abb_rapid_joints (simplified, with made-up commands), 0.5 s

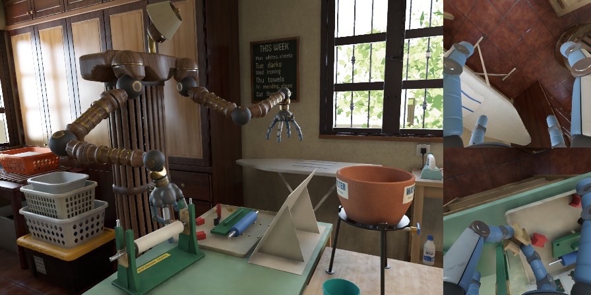R joints 97 61 -109 110 64 -74 -14, 507 -465 79, 12 20 -97, 83 52 21, 23, tips 0 -22 177, 130 0 169, 0 21 176, -130 0 169. L joints -14 66 75 100 -67 -108 13, 607 564 299, 0 0 -100, 4 -100 0, 195, tips 0 110 179, 110 0 179, 0 -110 179, -110 0 179. Torso joints 521. Base. Camera 1315 -1426 596, -50 85 -17, 86 51 -4
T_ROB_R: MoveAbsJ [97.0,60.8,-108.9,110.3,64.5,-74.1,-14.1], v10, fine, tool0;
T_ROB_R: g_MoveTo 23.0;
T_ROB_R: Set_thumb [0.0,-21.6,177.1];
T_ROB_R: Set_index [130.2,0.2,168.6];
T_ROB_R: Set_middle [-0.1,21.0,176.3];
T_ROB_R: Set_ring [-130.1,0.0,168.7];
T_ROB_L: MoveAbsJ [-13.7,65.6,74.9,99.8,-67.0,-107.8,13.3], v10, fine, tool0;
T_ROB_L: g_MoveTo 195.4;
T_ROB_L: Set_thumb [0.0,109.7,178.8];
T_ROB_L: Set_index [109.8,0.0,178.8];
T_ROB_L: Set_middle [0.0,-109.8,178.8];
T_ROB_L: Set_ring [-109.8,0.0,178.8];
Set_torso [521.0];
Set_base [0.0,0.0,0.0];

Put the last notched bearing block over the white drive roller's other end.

T_ROB_R: MoveAbsJ [102.6,69.9,-104.8,110.3,76.6,-77.5,-34.2], v300, fine, tool0;
T_ROB_R: g_MoveTo 8.2;
T_ROB_R: Set_thumb [0.0,-9.1,170.7];
T_ROB_R: Set_index [119.0,0.3,175.2];
T_ROB_R: Set_middle [-0.1,5.5,168.2];
T_ROB_R: Set_ring [-118.4,0.0,175.3];
T_ROB_L: MoveAbsJ [-13.7,65.5,75.0,99.7,-67.0,-107.7,13.4], v10, fine, tool0;
Set_base [-0.2,0.2,0.0];
